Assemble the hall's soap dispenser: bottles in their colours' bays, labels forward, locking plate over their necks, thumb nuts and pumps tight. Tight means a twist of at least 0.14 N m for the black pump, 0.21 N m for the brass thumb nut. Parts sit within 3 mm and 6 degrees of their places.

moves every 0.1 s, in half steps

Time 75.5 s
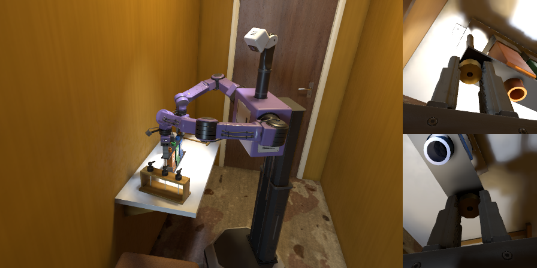C526 R477693639500600500417500556025e535620698 L461693568500600500502500600027e511621503

R500502500500638498500 L498500500500634500500
R500502502500640498500 L498500500500636500500
R500502502500640500500 L498500500500636500500
R500502502500640500500 L498500500500636500500
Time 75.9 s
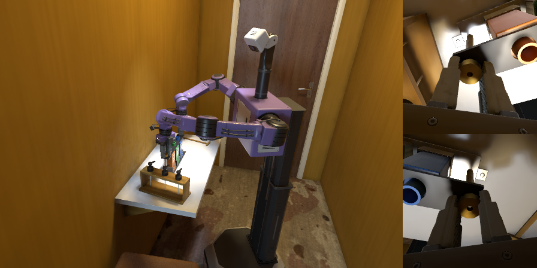C526 R477693639499600500491500600025e535621698 L461693568500600500577500564027e511619504

R500502502500638500500 L498500500500634500500
R500502502498638500500 L498500500500634500500
R500502502498638500500 L498500500500634500500
R500502502500638500500 L498500500500634500500
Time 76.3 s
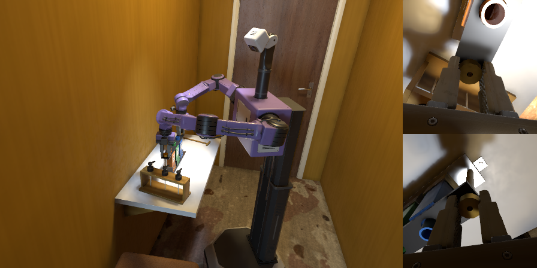C526 R477693639499600500571500570025e535621698 L461693568500600500599500484027e511617504

R500502502500638500500 L498500500500636500500
R500502502500640500500 L498500500500636500500
R500502502500640500500 L498500500500636500500
R500502502500640500500 L498500500500634500500
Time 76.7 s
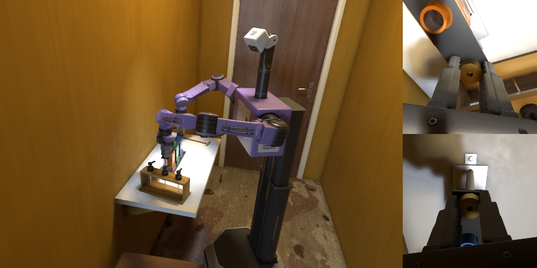C526 R477693639500600501599500490025e535621698 L461693568500600500552500415027e511616504

R500502502500638500500 L498500500500634500500
R500502502500630500500 L498500500500626500500
R500502502500590500500 L498500500500588500500
R500502502500544500500
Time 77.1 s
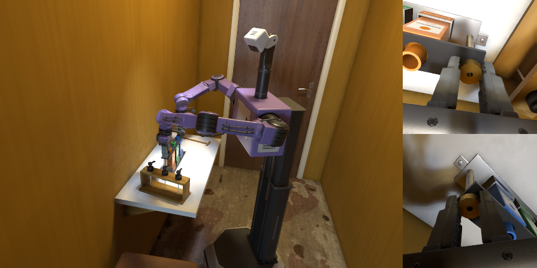C526 R477693639500600501563500422025e535621698 L461693568500600500479500402027e511615505

L498500500500512500500
hold
hold
R500500500500500500500
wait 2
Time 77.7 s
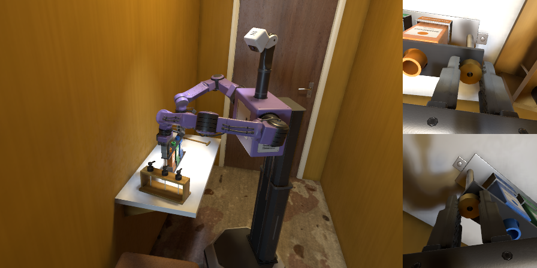C526 R477693639500600501558500419025e535621698 L461693568500600500473500404027e511615505

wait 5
R500500500500500500512 L498500500500498500510
hold
hold
R500500500500468500500 L502500500500468500500
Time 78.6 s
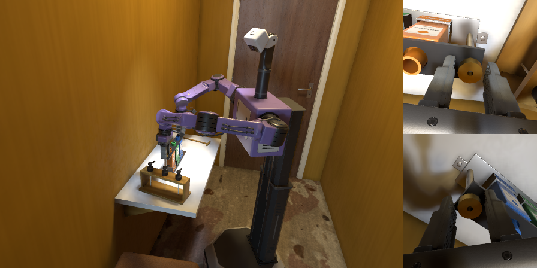C526 R477693639500600501558500419037e535621698 L461693569500600500474500403037e511615505

R500502500498420500500 L502500500500422500500
R500502500498380500500 L502500500500382500500
R500502502498364500500 L500500500500366500500
R500500500500360500500 L500500500500362500500
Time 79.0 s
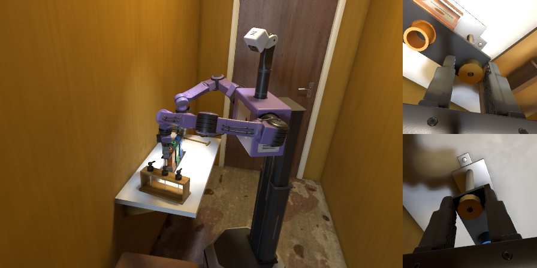C526 R477693639500600500595500469037e535621698 L461693569500600500535500406037e511616505

R500500500500360500500 L500500500500360500500
R500498500500360500500 L500500500500360500500
R500498500500360500500 L500500498500360500500
R502500500500360500500 L500500500500362500500
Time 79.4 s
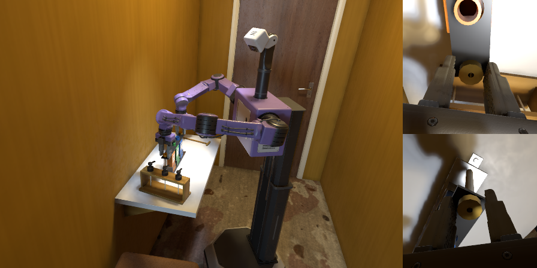C526 R477693640500600500584500554037e535620698 L461693569500600500595500468037e511617504

R500500500500360500500 L500500500500362502500
R500500500500360500500 L500500500500362502500
R500498500500360500500 L502500500500360500500
R500500500500360500500 L502500500500360500500
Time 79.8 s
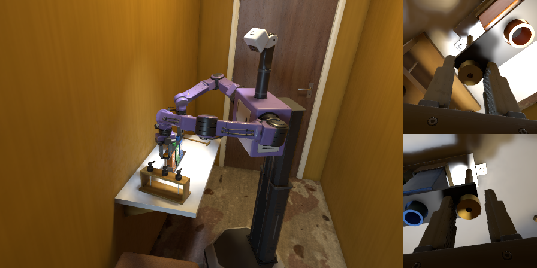C526 R477693640500600500511500599037e535619697 L461693569500600500585500553037e511618504

R500500498498360500500 L500500500500360500500
R500500500498360500500 L500500500500362500500
R500500500498360500500 L500500500500362500500
R500500500500360500500 L500500500500360500500
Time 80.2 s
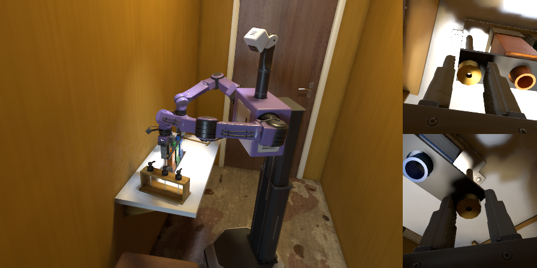C526 R477693640500600500429500571037e535619697 L461693569500600500513500599037e511620503

R502500500500360500500 L500500498500360500500
R500498500500360500500e498502498 L500500498500360500500
R500500500500360500500 L502500498500362500500
R500500500500360500500 L502500502500362500500
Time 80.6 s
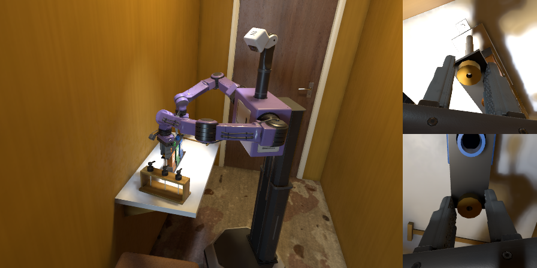C526 R477693640500600500401500489037e535619697 L461693568500600500431500572037e511623502

R500500500500360500500 L500500502500362500500
R502498498500360500500 L500500500500360500500
R502500498500360500500 L500500500500360500500
R500500500500360500500 L500500500500360500500
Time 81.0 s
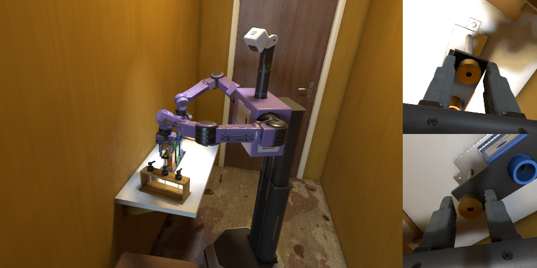C526 R477693639500600500446500416037e534618697 L461693569500600500400500492037e511625502

R500500500500362500500 L502500500500362498500
R500500500500392500500 L500500500500392500500
R500500500500440500463 L500500500500440500463
R500500500500478500500
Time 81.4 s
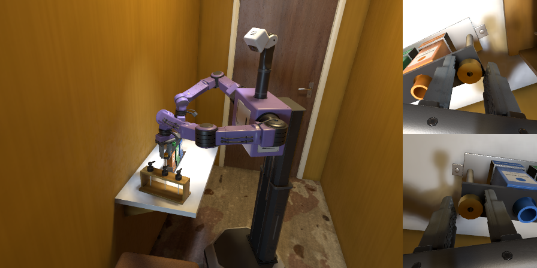C526 R477693639500600500512500401037e534617697 L461693569500600500428500431028e511628501

L500498500500496500500
hold
hold
R500498502500532500500 L500498498500532500500
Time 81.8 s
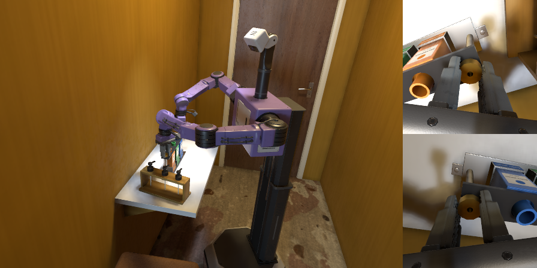C526 R477693639500600500514500401027e534617697 L461693569500600500429500429025e511628502

R500498502500580500500 L500500498500580500500
R500498502500620500500 L500500498500618500500
R500498502500638500500 L500500498500636500500
R500498502500642500500 L500500498500640500500
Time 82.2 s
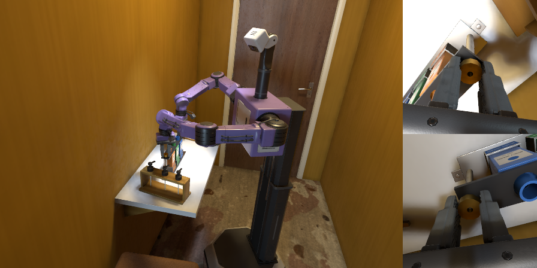C526 R477693639500600500454500411027e534617697 L461693569500600500401500483025e511626502

R500498502500642500500 L500500498500642500500
R500498502500642500500 L498500498500642500500
R500498502500642500500 L498500498500642500500
R500498502500642500500 L498500498500642500500
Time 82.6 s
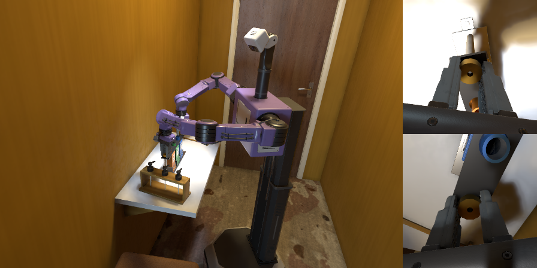C526 R477693639500600500402500479027e534618697 L462693569500600500425500566025e511623502

R500498502500644500500 L498500498500642502500
R500498502500644500500 L496500499500642502500
R500498502500642500500 L496500499500640502500
R500500502500642500500 L496500499500640502500
